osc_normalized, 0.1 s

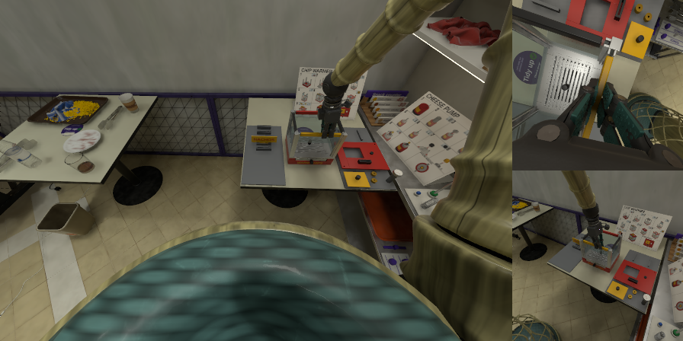R 727 -318 228, -1 -20 -98, -100 1 0, 10. Base. Camera 123 1 767, 58 1 -81, 1 -100 0

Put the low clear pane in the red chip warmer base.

[0.002, 0.001, -0.127, 0.000, 0.000, 0.000, 1.00, 0.000, 0.000, 0.000]
